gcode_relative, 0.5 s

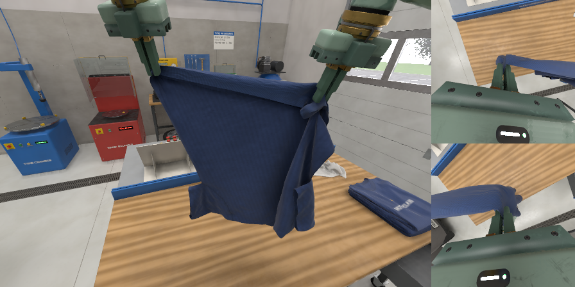R 516 -188 1548, 21 13 -97, 9 -99 -11, 5. L 515 193 1602, 35 -1 -94, -2 -100 0, 4. Base. Head 6 29. Camera 107 9 1640, 87 9 -48, 10 -100 0

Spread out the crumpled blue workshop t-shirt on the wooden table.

T1 G91 G1 X-60.7 Y56.4 Z0.1 A2.2 B3.2 C-9.4 S0.0
T2 G91 G1 X25.1 Y41.8 Z-0.5 A6.9 B-2.2 C-9.9 S2.3
